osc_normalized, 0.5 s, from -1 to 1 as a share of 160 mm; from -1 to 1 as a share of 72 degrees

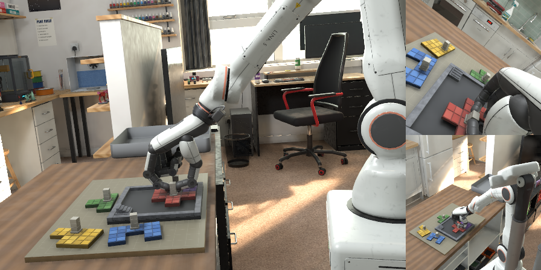R 549 -22 43, 6 2 -100, 98 17 6, 0, tips 23 49 154, 26 80 157, 9 61 97, -13 57 86, -29 54 77. Camera 209 899 389, 26 -94 -21, -97 -25 -7

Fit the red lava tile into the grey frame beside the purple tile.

[0.000, -0.005, -0.031, 0.000, 0.000, 0.000, 1.00, 0.000, 0.000, 0.000, 0.000, 0.000, 0.000, 0.000, 0.000, 0.000, 0.000, 0.000, 0.000, 0.000, 0.000, 0.000]
